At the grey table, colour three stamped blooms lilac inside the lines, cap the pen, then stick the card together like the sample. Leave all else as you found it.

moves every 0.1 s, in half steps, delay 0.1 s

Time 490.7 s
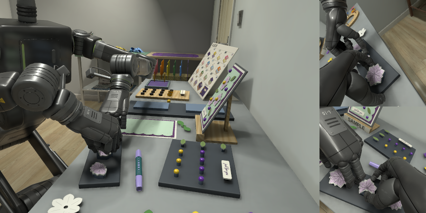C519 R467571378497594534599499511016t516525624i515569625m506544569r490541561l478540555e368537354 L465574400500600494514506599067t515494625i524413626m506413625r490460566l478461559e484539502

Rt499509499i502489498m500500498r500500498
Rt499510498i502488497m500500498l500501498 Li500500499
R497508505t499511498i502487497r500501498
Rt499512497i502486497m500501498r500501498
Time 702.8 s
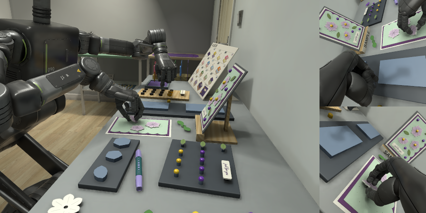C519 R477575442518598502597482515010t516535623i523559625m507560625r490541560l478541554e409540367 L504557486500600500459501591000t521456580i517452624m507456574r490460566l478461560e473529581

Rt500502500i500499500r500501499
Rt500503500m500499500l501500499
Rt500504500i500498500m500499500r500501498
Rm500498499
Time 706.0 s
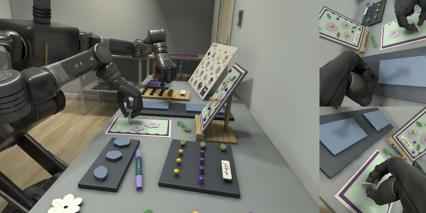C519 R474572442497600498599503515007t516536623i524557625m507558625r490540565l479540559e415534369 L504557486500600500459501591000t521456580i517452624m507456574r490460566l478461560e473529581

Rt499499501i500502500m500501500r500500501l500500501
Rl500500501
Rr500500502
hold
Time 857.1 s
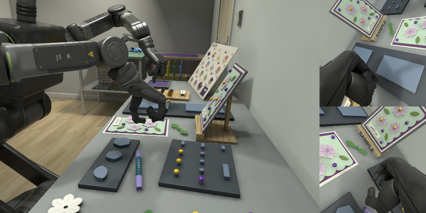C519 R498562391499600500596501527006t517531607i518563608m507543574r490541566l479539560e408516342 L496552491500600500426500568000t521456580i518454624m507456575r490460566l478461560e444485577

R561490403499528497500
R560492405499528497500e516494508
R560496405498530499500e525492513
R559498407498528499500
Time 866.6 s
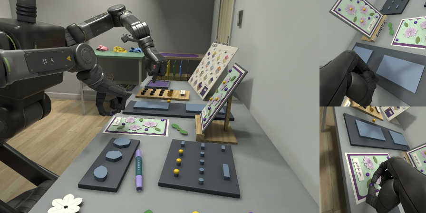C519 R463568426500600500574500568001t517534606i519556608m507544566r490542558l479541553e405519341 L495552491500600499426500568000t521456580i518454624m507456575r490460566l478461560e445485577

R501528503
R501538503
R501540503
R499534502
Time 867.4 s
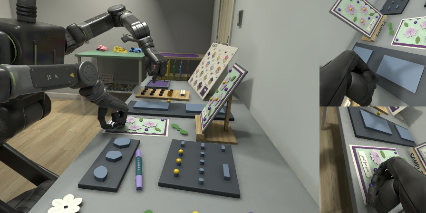C519 R463580426500600500574500568001t517534606i519556608m507544566r490542558l479541553e406523341 L495552491500600499426500568000t521456580i518454624m507456575r490460566l478461560e445485577

Rt501504499m500500501r500500501l500500501
Ri501495497
Rt501505498i501494497m500500499r500500499l500500499
Rt501506498m500501497l500501498
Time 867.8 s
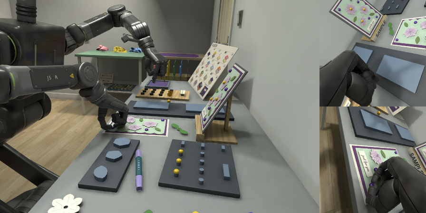C519 R463580426500600500574499568001t518534607i519556608m507544567r490542559l478541554e406523341 L496552491500600499426500568000t521456580i518454624m507456575r490460566l478461560e445485577

R497502501i501493497m500500497r500501497
Rt501507497i501493496m500501498l500501498
hold
hold
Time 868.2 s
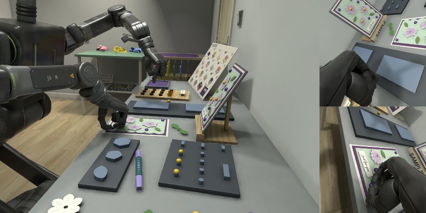C519 R463580426500600500574499568001t518534607i519556608m507545563r490543556l478542551e406523342 L495552491500600499426500568000t521456580i518454624m507456575r490460566l478461560e445485577

R498500499m500500499
Rt501504499i501496498
R498498499t501500500i500499500m500500501
Rt500499500i500501500m500500501
Rt500498500i500502500
Rt500497500i500503500
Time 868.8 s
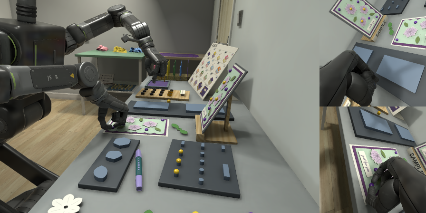C519 R463580426500600500574500568003t518533607i519556608m507545564r490543556l478542551e406523342 L496552491500600499426500568000t521456580i518454624m507456575r490460566l478461560e445485577

Rt500497500i499505500m500499501r500499502l500499501
Rt500499500i499505500m500499505r500500503
Rt500501500m500498507r500499504l501498505
Rm500499507r500497504l501499503
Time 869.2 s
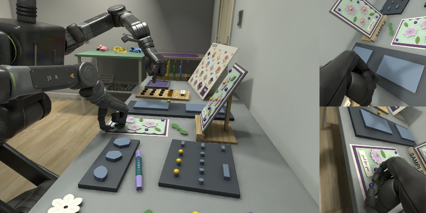C519 R463580426500600500574500568007t518531607i518561608m507544567r490542558l478541552e406523341 L495552491500600499426500568000t521456580i518454624m507456575r490460566l478461560e445485577

Rm499500506r500497504l500500504
Rr500498504l501499504
Rr500500502l501499504
R497496501r500500502
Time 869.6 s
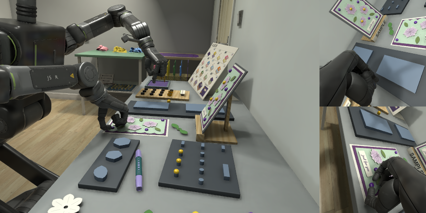C519 R463580426500600500574500568006t518532607i518563608m506543573r490539563l478539557e406523341 L496552491500600499426500568000t521456580i518454624m507456575r490460566l478461560e445485577

R497494501r500500502
R498488499l500500501
R498478499r500501501
R505468494500502500500t500499500
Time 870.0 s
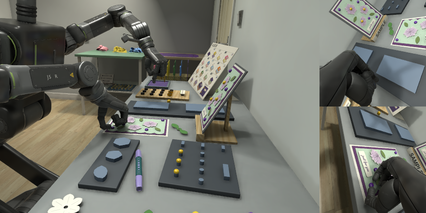C519 R463579426500600500574500568006t518532607i518563608m506543574r490539566l479539559e406522341 L496552491500600499426500568000t521456580i518454624m507456575r490460566l478461560e445485577

R515458485500506500500
R530454473500512500500
R545452460500516500500
R561456448500520500500
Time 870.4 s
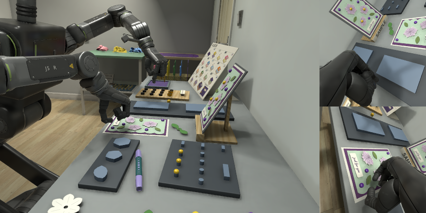C519 R468570422500600500577500563007t518531607i518563608m506543574r490540566l479539560e405519341 L495552491500600499426500568000t521456580i518454624m507456575r490460566l478461560e445485577

R573462437500524500500
R581468430500528500500e511484506
R586474425500530500500
R586480425498530499500
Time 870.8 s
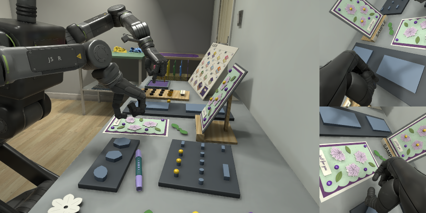C519 R486563406500600500589500546007t518531607i518563608m506543574r490540566l479539560e406516341 L496552491500600499426500568000t521456580i518454624m507456575r490460566l478461560e444485577

R583486426498528499500
R585490427498528499500
R582498428500528500500
R577500434499526497500e534496517
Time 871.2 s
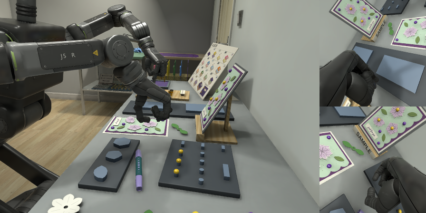C519 R501561393499600500595501530007t518531607i518563608m506543574r490540566l479539560e412516344 L496552491500600500426500568000t521456580i518454624m507456575r490460566l478461560e445485577

R565502444499522497500
R546502459499516497500
R530502473498512499500
R516502486
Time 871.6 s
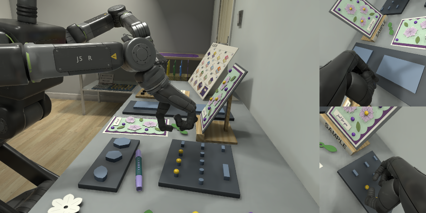C519 R513562382500600501599500517007t518531607i518563608m506543574r490540566l479539560e417516347 L496552491500600500426500568000t521456580i518454624m507456575r490460566l478461560e444485577

hold
R500498500
hold
hold
hold
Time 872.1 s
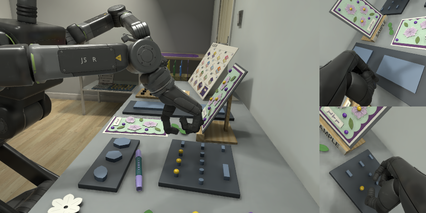C519 R515562381500600500599500515007t518531607i518563608m506543574r490540566l479539560e418516348 L496552491500600499426500568000t521456580i518454624m507456575r490460566l478461560e444485577

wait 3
R496504503
R496512503
R497526501
R497536501
R497540501
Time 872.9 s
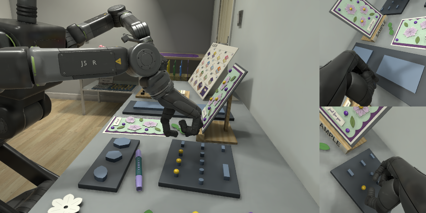C519 R515566381500600500599500515007t518531607i518563608m506543574r490540566l479539560e418518348 L495552491500600499426500568000t521456580i518454624m507456575r490460566l478461560e444485577

R497538501
R499528502
R499520502
R499510502
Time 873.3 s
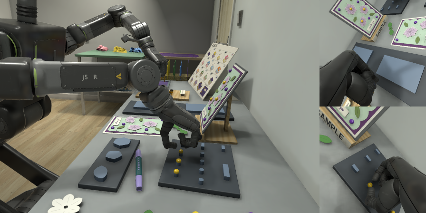C519 R515574381500600500599500515007t518531607i518563608m506543574r490540566l479539560e418521348 L496552491500600500426500568000t521456580i518454624m507456575r490460566l478461560e444485577

R497506501
hold
hold
Rt500503500i501497500
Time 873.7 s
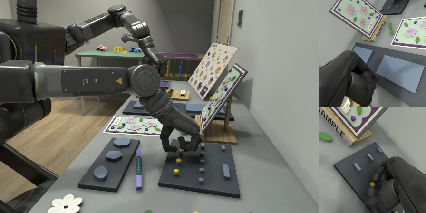C519 R515575381500600500599500515006t518531607i518562608m506543574r490540566l479539560e418521348 L495552491500600500426500568000t521456580i518454624m507456575r490460566l478461560e444485577

Rt500505500i501495500
Ri501495500
Ri500494500
Ri500499499
Rt500501500
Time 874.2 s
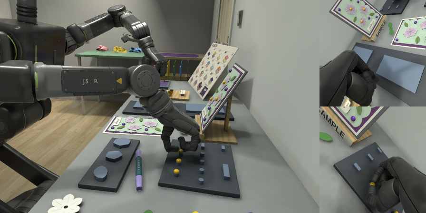C519 R515575382500600500599500515000t518536607i518558609m506544574r490540566l479539560e418521348 L496552491500600499426500568000t521456580i518454624m507456575r490460566l478461560e444485577

Rt500502500
Rt500503500
Rt500499499i500499499
Rt500501498i500496498m500500499r500500499l500500499
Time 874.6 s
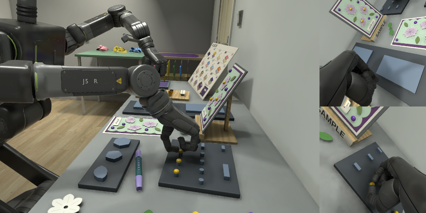C519 R514575381500600500599500515000t518537607i519559608m506544574r490540566l479539560e418521348 L495552491500600500426500568000t521456580i518454624m507456575r490460566l478461560e444485577

Rt501503496i501494497m500500497r500500497l501500497
Rt501505497
Rt501506497i501495498m500500497r500500497l501501497
Rm500500497r500500497l501501497
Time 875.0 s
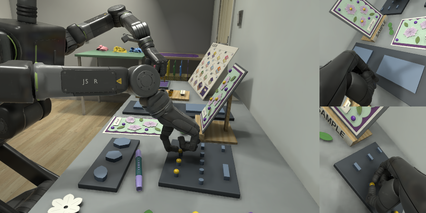C519 R515575381500600500599500515000t518535606i519558607m506544571r490540563l479539557e418521348 L496552491500600499426500568000t521456580i518454624m507456575r490460566l478461560e444485577

Rt500506497m500500497
Ri501494497m500500497r500500497l500500498
Rm500500497r500501497l500500498
hold
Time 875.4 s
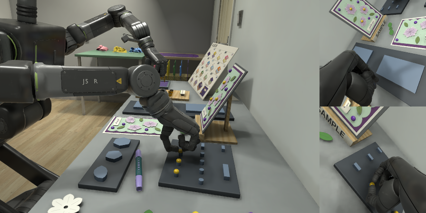C519 R515575381500600500599500515000t518536606i519558608m506544568r490540560l479540554e418521348 L496552491500600500426500568000t521456580i518454624m507456575r490460566l478461560e444485577

Rm500500497r500501498l500501498
hold
hold
Rm500501498r499501499l500501499
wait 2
Rr500501499
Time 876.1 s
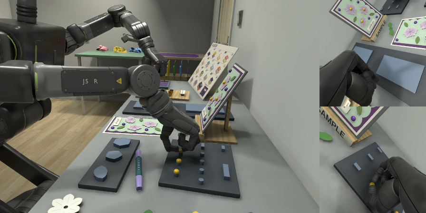C519 R515575381500600500599500515001t518536606i519558608m506545563r490542556l478542551e418521348 L496552491500600500426500568000t521456580i518454624m507456575r490460566l478461560e444485577

hold
R498494499
hold
R500492500
R499492502
hold
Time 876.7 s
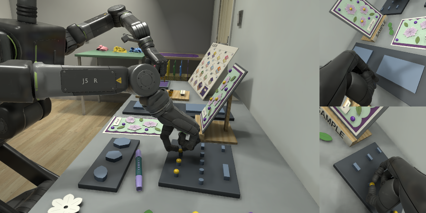C519 R515574381500600500599500515001t518536606i519558608m506545563r490542556l478542551e418521348 L495552491500600500426500568000t521456580i518454624m507456575r490460566l478461560e444485577

hold
R497496501
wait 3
R499492502
R499488502
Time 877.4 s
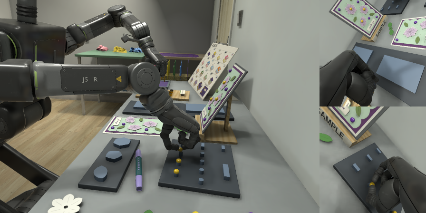C519 R515574381500600500599500515001t518536606i519558608m506545563r490542556l478542551e418521348 L496552491500600500426500568000t521456580i518454624m507456575r490460566l478461560e444485577

R497478505
R494472511e502484501
R490464524
R482462540500498500500
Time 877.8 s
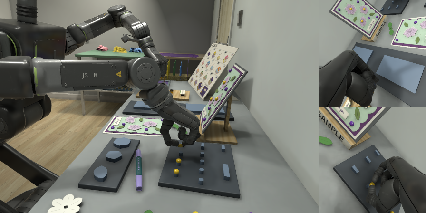C519 R514570383500600500599500515001t518536606i519558608m506545563r490542556l478542551e418518348 L496552491500600500426500568000t521456580i518454624m507456575r490460566l478461560e444485577

R475464561
R468470578500496500500
R464478596500496500500
R460486603500496500500e521488516
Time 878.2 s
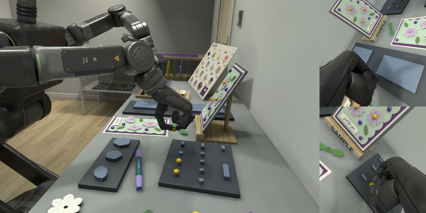C519 R509564396500600500599500517001t518536606i519558608m506545563r490542556l478542551e419516348 L495552491500600500426500568000t521456580i518454624m507456575r490460566l478461560e444485577

R458494607500494500500e527490521
R459500605e534494526
R457510604502494501500e535502527
R461514597
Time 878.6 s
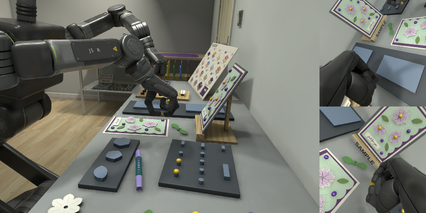C519 R501563417500600500598500520001t518536606i519558608m506545563r490542556l478542551e425515353 L495552491500600499426500568000t521456580i518454624m507456575r490460566l478461560e444485577

R467514582500496500500
R473512569500496500500
R481510546
R487508529
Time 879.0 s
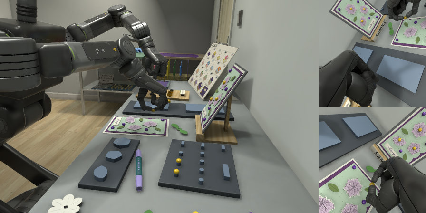C519 R495566433500600500597500523001t518536606i519558608m506545563r490542556l478542551e431516359 L496552491500600499426500568000t521456580i518454624m507456575r490460566l478461560e444485577

R493502514
hold
hold
hold
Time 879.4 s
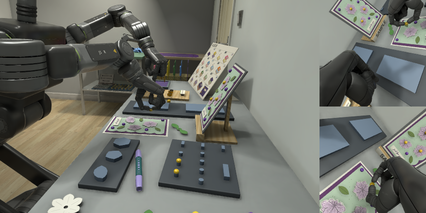C519 R494567436500600500597500523001t518536606i519558608m506545563r490542556l478542551e432517360 L496552491500600499426500568000t521456580i518454624m507456575r490460566l478461560e444485577

hold
hold
R499498497
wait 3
R498506499
R498514499
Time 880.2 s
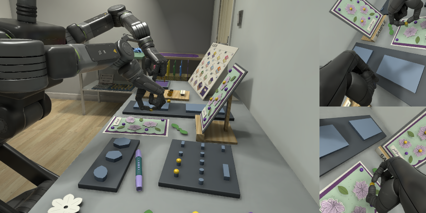C519 R494567436500600500597500523001t518536606i519558608m506545563r490542556l478542551e432517359 L496552491500600499426500568000t521456580i518454624m507456575r490460566l478461560e444485577

R496526498
R496536500e500514500
R496538500
R497532501
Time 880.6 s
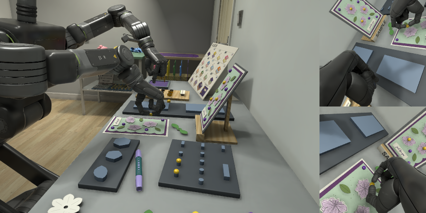C519 R494573435500600500597500523001t518536606i519558608m506545563r490542556l478542551e432520360 L496552491500600499426500568000t521456580i518454624m507456575r490460566l478461560e444485577

R498524499
R498518499t501505498
R498510499
R497506501
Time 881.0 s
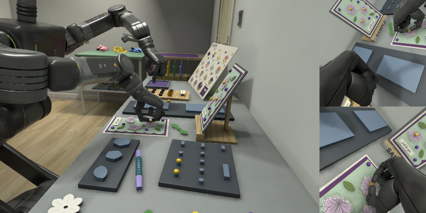C519 R494579435500600500597500523001t518535606i519557608m506545563r490542556l478542551e432522360 L496552491500600499426500568000t521456580i518454624m507456575r490460566l478461560e444485577

hold
hold
hold
Rt500503499i500497499
Rt500500499i500499500
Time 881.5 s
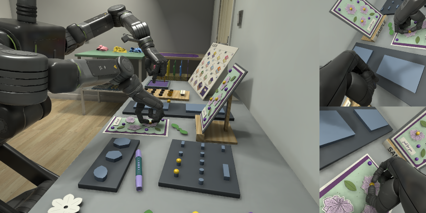C519 R493579436500600500597500523001t518535607i519557608m506545563r490542556l478542551e432523360 L496552491500600499426500568000t521456580i518454624m507456575r490460566l478461560e444485577

Rt500499500i500501500
Rt500498500i500502500
Rt500497500i500503500
Rt500497500i499504500m500499505r500498503l500499503
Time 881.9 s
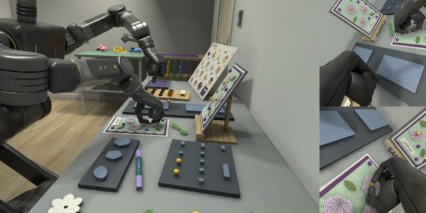C519 R493579436500600500597500523004t518533606i519559608m506545563r490542556l478542551e432523360 L496552491500600499426500568000t521456580i518454624m507456575r490460566l478461560e444485577

Rm500498507r500498506
Rm500498508r500498506l501498506
Ri500501500m500500506r500500503
Rm500501504r500500502l500500503
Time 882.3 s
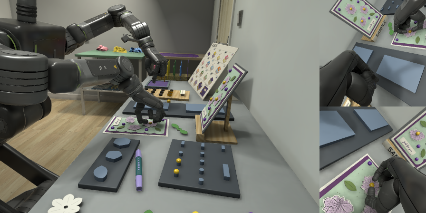C519 R494579436500600500597500523006t518532606i518562608m506543571r490540562l479540557e432523360 L496552491500600499426500568000t521456580i518454624m507456575r490460566l478461560e444485577

Rm500500502r500500502l500500502
Rm500500502l500500502
Rr500500502
Rm500501501r500500502
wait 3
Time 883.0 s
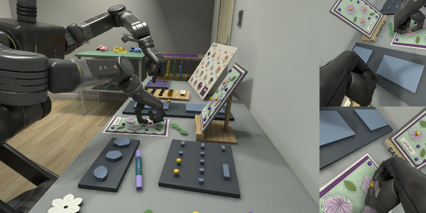C519 R494579436500600500597500523007t518531607i518562608m506544574r490540566l478540559e432523360 L496552491500600499426500568000t521456580i518454624m507456575r490460566l478461560e444485577

hold
hold
hold
R500498500
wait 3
R500496500
hold
R502496501
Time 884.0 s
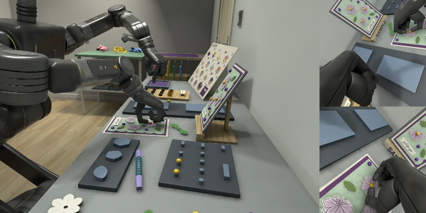C519 R494579436500600500597500523007t518531607i518562608m506544574r490540566l478540559e432522360 L496552491500600499426500568000t521456580i518454624m507456575r490460566l478461560e444485577

hold
hold
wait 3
R500498500
hold
